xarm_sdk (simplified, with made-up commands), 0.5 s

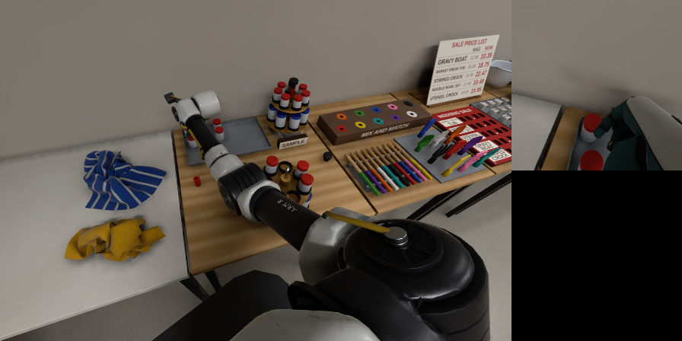R 742 -231 91, 19 36 -91, 89 -46 0, 28, tips 15 17 125, 15 76 126, 7 44 74, -10 40 66, -22 39 60. Base. Head -37 48. Camera 84 -47 630, 49 -40 -78, -59 -80 4
arm.set_servo_cartesian([741.6, -230.7, 91.0, 179.9, -24.0, 62.5])
arm.set_gripper_position(244)
arm.move_thumb(14.8, 17.5, 124.5)
arm.move_index(14.8, 76.0, 125.6)
arm.move_middle(6.6, 43.9, 73.7)
arm.move_ring(-9.7, 40.3, 66.1)
arm.move_little(-21.6, 38.6, 59.6)
base.move(0.0, 0.0, 0.0)
head.move(-36.5, 48.2)

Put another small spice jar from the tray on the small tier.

arm.set_servo_cartesian([741.6, -232.5, 90.7, 179.9, -24.1, 62.4])
arm.set_gripper_position(241)
arm.move_thumb(14.9, 17.7, 124.5)
arm.move_index(14.8, 75.8, 125.6)
arm.move_middle(6.6, 43.6, 73.1)
arm.move_ring(-9.7, 40.3, 66.2)
arm.move_little(-21.3, 38.7, 58.9)
base.move(0.0, -0.6, 0.0)
